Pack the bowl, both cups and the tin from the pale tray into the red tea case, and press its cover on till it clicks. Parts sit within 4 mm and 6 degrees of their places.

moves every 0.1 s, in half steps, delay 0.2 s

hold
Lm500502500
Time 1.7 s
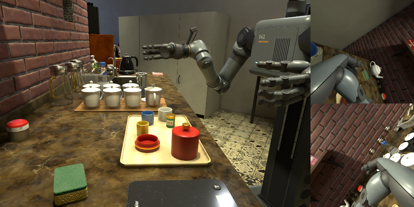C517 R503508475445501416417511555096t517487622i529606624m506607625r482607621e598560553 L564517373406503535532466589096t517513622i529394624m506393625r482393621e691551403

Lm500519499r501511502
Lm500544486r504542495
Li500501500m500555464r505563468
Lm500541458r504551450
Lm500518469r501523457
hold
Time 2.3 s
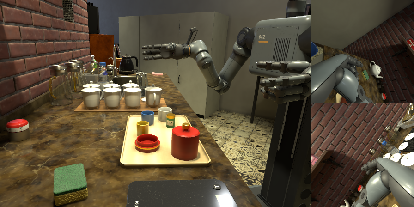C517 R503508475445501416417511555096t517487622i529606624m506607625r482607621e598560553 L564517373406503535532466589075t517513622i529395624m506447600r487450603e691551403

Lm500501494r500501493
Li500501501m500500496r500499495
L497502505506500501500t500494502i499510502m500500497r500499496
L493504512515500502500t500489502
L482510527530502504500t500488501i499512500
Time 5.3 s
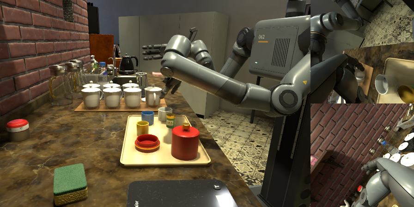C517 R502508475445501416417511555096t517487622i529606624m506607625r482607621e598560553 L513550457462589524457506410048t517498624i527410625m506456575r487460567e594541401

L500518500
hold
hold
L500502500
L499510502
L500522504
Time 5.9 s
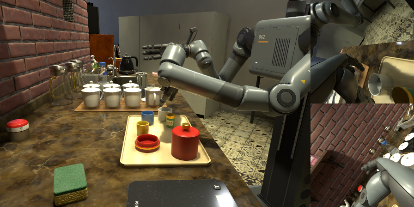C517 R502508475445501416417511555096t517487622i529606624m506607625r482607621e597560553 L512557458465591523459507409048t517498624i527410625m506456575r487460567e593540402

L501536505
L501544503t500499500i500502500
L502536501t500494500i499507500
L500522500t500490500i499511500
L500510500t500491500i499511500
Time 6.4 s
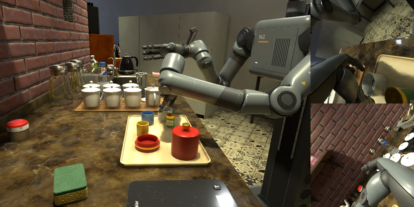C517 R502508475445501416417511555096t517487622i529606624m506607625r482607621e597560553 L512564459465591523459507409048t517498624i527410625m506456575r487460567e595542403

Lt500491500i500504500
Lt500501500
Lt501496500i500506499m500500498r500500498
Lt501492499i499512498m500500497r500500497
Lt501489499i499513498m500500497r500500497
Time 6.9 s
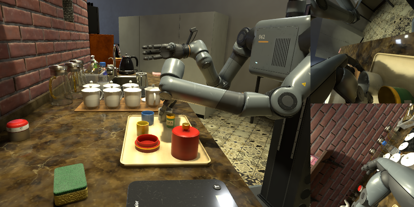C517 R502508475445501416417511555096t517487622i529606624m506607625r482607621e597560553 L512567459464591523459507409036t517491624i527419625m506456575r487460567e596543403

Lt501487499i499514498m500500497r500500497
Lt501486499m500500497r500500497
L500498500i499514498m500500497r500500497
L500486500m500500497r500500497
L500472500
L500450496500496500500t502486499m500500497r500499497
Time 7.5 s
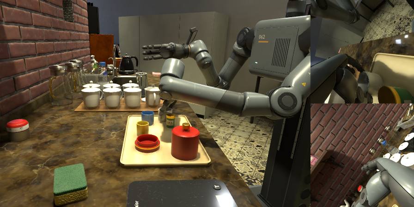C517 R502508475445501416417511555096t517487622i529606624m506607625r482607621e597560553 L512567459465591523459507409035t516490624i526422625m506456569r487460561e596543403

L498432487500492500500e490486494
L492436470500490500500m500500497
L488452454500488500500m500499498r500499499
L482474432500486500500
L476490414500484500500
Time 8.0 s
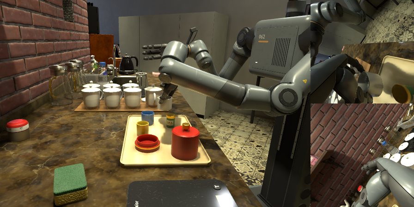C517 R503508475445501416417511555096t517487622i529606624m506607625r482607621e598560553 L511552454463591521465507407035t516490624i526421625m506456565r487459558e593540401

L474498402500484500500
L475502400500482500500
L475504400500482500500e504488472
L473504399500482500500e501484475
L472502401498482499500e499476474
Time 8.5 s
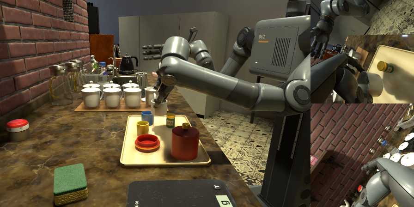C517 R502508475445501416417511555096t517487622i529606624m506607625r482607621e598560553 L505550432461591516478507403035t516490624i526421625m506455564r487458557e595536392

L474504402497482501500e498474476
L479512416499484502500e499482481
L484522435500488500500
L491526464
L495524488t503486499m500500499r500499499
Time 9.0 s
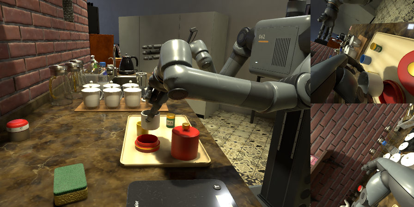C517 R503508475445501416417511555096t517487622i529606624m506607625r482607621e598560553 L497553403459591509496508400035t516490624i526421625m506455564r487458557e594531385

L498514499
L502504501
L502500501
hold
hold
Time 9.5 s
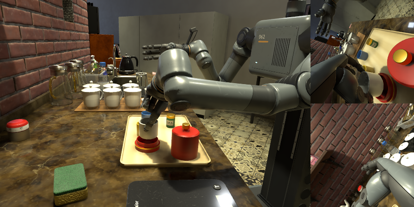C517 R502508475445501416417511555096t517487622i529606624m506607625r482607621e598560553 L496558400459591508497507400035t517490624i526421625m506455563r486457556e594530385

L498504499
L496510500
L496518500
L498524499
L500526500
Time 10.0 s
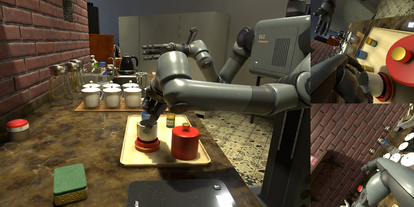C517 R502508475445501416417511555096t517487622i529606624m506607625r482607621e598560553 L495559400459591508497507400035t517490624i526421625m506455563r486457556e594530385

L500522500499498502500
L500516500
L500510500500500500500
L500506500
hold
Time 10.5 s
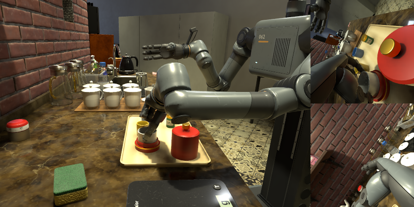C517 R502508475445501416417511555096t517487622i529606624m506607625r482607621e598560553 L495565399458591507497507400035t517490624i526421625m506455563r486457556e594531386

hold
Lt501493500i499507500
L500500500t501500500i500501500
L500498500t500501500i500499500
L500496500
L500484500t500501500
L502472501t500501500i500499500
L500458512500496500500t500504500i500496500
L499450525500494500500i500495500m500500501r500500501
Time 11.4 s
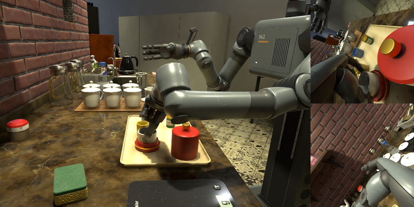C517 R502508475445501416417511555096t517487622i529606624m506607625r482607621e598560553 L495565399459591508497507400038t517492624i527419625m506455563r486457556e594531386

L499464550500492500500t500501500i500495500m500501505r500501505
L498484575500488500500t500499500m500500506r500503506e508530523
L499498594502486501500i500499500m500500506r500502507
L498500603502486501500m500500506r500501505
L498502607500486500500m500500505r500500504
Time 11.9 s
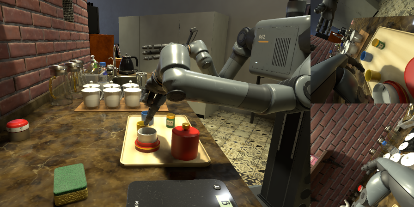C517 R503508475445501416417511555096t517487622i529606624m506607625r482607621e598560553 L495555410458591504504507400043t517495624i527414625m506456567r487459560e595533387

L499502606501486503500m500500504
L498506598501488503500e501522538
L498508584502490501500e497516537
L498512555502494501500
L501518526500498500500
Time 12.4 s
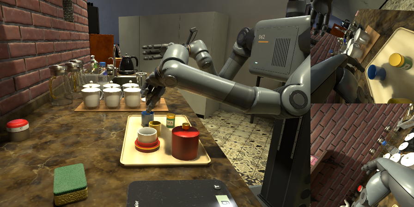C517 R502508475445501416417511555096t517487622i529606624m506607625r482607621e597560553 L494556438457590499517507402043t517494624i527414625m506456574r487460566e596540396

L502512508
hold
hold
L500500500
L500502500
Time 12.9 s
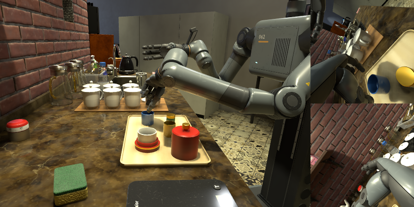C517 R502508475445501416417511555096t517487622i529606624m506607625r482607621e598560553 L494558446457590498520508402043t517494624i527414625m506456575r487460566e596542400

L499508502
L499516502
L499524502
L499528502t500499500i500503500
L499524502t500493500i499508500
L500516500t500490500i499512500
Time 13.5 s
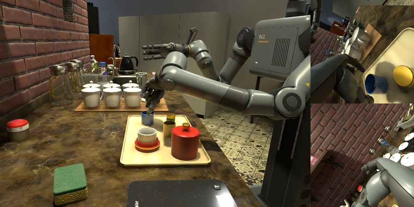C517 R502508475445501416417511555096t517487622i529606624m506607625r482607621e598560553 L494562447457590498520508402043t517494624i527414625m506456575r487460566e596543400

Lt500490500i499512500
Lt500492500i500505500
L500500500t500502500
Lt501496500i500507499m500500498r500500499
Lt501491499i499512498m500500497r500500497
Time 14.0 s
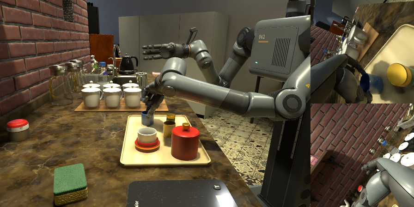C517 R502508475445501416417511555096t517487622i529606624m506607625r482607621e598560553 L494566447457590498520508402030t516487624i526424625m506456575r487460566e597544401

Lt501489499i499512498m500500497
Lt502485498i499514497m500500497r500500497
Li499515497m500500497r500500497
L500498500m500500497
L500490500m500500497r500500497
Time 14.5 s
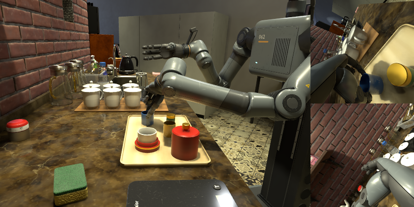C517 R502508475445501416417511555096t517487622i529606624m506607625r482607621e598560553 L494566447457590498520508402029t516487624i526426625m506456571r487460563e597544401

L501476498
L500456496500496500500m500500497r500499497
L500442488500492500500
L501446475500490500500m500500497r500499498
L502458457500490500500
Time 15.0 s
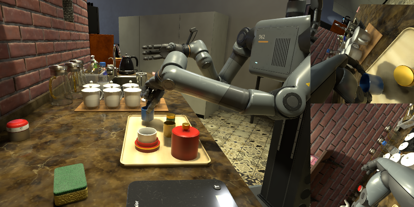C517 R502508475445501416417511555096t517487622i529606624m506607625r482607621e598560553 L494561446457590498522508403029t516486624i526426625m506456567r487459559e596543400

L502472437500488500500e510498478
L503484423500486500500m500499499r500499499
L504492412500486500500
L503490407500486500500
L502490404500484500500
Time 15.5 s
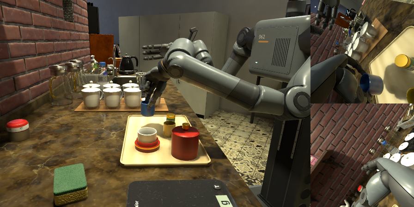C517 R502508475445501416417511555096t517487622i529606624m506607625r482607621e598560553 L494551430458590493533508406029t516486624i526426625m506455564r486458557e597541394

L503490407500484500500
L502492416498486499500
L501496427498488499500
L501502450499492502500
L501508475e507506500
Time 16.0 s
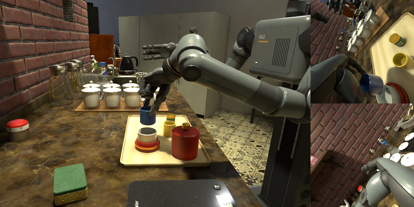C517 R502508475445501416417511555096t517487622i529606624m506607625r482607621e598560553 L495548404459590487546508412029t516486624i526426625m506455563r486457556e602539384

L501506491
L501504498
hold
hold
L499504502
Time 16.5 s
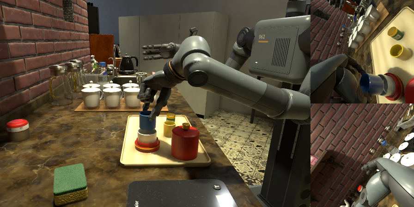C517 R502508475445501416417511555096t517487622i529606624m506607625r482607621e598560553 L495550399459590485548508413029t516487624i526426625m506455563r486457556e604539383

L499510502
L499520502
L501526503
L501528503
L500528500t504486499
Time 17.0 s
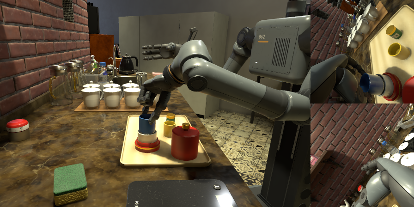C517 R502508475445501416417511555096t517487622i529606624m506607625r482607621e598560553 L495553399459590485548508413029t516486624i526426625m506455563r486457556e604540383

L500526500
L500522500
L500516500
L502512501
L502506501
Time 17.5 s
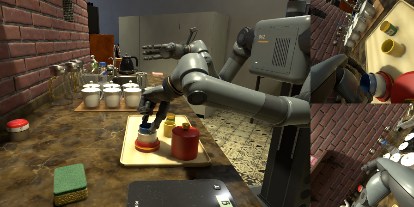C517 R502508475445501416417511555096t517487622i529606624m506607625r482607621e598560553 L494560399459590485548508413030t517487624i526426625m506455563r486457556e606542385

hold
hold
Lt500492499i499507499
L500498500t501500500i500501500
Lt500501500i500499500
L500496500t500501500i500498500
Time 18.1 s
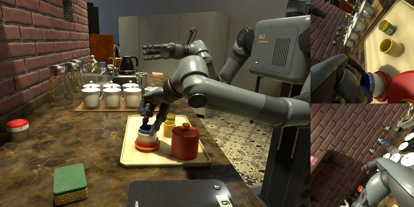C517 R502508475445501416417511555096t517487622i529606624m506607625r482607621e598560553 L495561400459590485548508413030t517487624i526426625m506455563r486457556e606543385

L500486500t500502500i500498500
L502478501t500501500
L508472507t500504500i501494500m500501502r500501502
L514468515501498498500t500501500m500501506r500501505
L526480531t500499500m500502507r500500506
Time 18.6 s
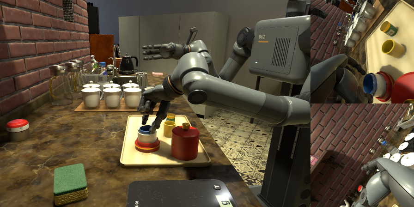C517 R502508475445501416417511555096t517487622i529606624m506607625r482607621e598560553 L495559400459590485548508413034t517490624i526424625m506455563r486457556e606542384

L538494545501498498500m500501507r500501505e526526508
L550504557m500500505r500501505
L556506563503496499500m500499504r500501504
L554510559r500501503
L544512548501498498500
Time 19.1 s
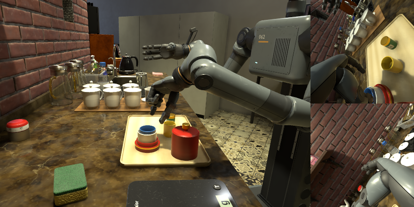C517 R502508475445501416417511555096t517487622i529606624m506607625r482607621e598560553 L503555409460590485550508414036t517490624i527418625m506457572r487459564e611546385

L527516529
L511518513
L504512505
hold
hold
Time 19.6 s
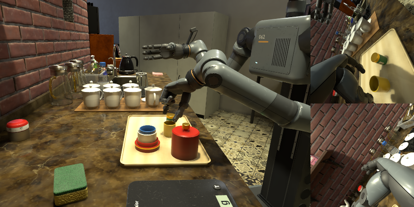C517 R503508475445501416417511555096t517487622i529606624m506607625r482607621e597560553 L513558420461591485552508415036t517490624i527418625m506456575r487460567e619551386

hold
L500506500
L500516500
L500524500
L500526500t500499500i500502500
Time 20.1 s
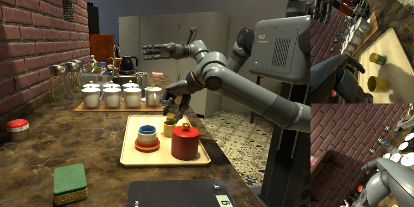C517 R502508475445501416417511555096t517487622i529606624m506607625r482607621e597560553 L513560420461591485552508415036t517490624i527418625m506456575r487460567e619552386

L500522500t499493500i499508500
L502516501t499489500i499512500
L502508501t500490500i499512500
L500502500t500490500i499506500
Lt501500499i500504499
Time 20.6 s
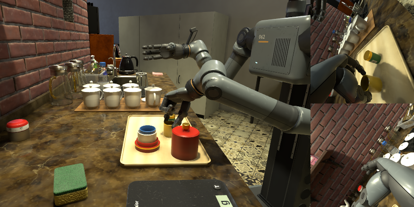C517 R502508475445501416417511555096t517487622i529606624m506607625r482607621e597560553 L514566420461591485552508415024t516482624i526427625m506456575r487460567e622553387

Lt501495499i499509498m500500498r500500498
Lt502490497i499514496m500500497r500500497
Lt501487498m500500497r500500497
Lt502485497i499514496m500500497r500500497
Li499513497m500500497r500500497
L500498500m500500497r500500497
